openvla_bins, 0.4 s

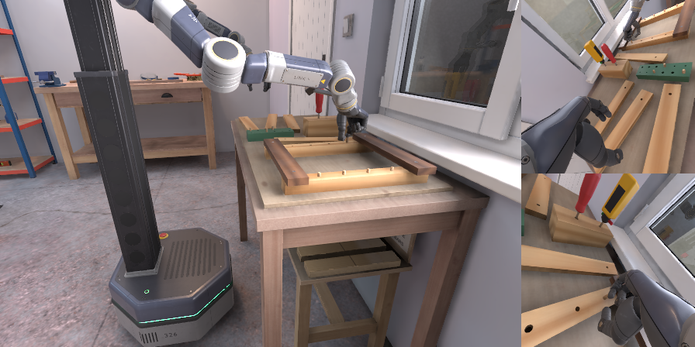R 275 -108 884, 6 90 43, 63 -37 68, 7, tips 18 31 106, 18 63 107, 6 43 74, -10 40 66, -21 39 60. L -12 -396 1277, 2 92 39, -90 -16 42, 60, tips 15 -9 125, 23 -84 126, 6 -84 125, -10 -40 66, -22 -39 59. Base. Camera 1065, -2 -92 -39

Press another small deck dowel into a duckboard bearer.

128 140 133 128 128 128 20 128 128 128 128 128 128 128 128 128 128 128 128 128 128 128 128 128 128 128 128 128 162 128 128 128 128 128 128 128 128 128 128 128 128 128 128 128 128 128 128
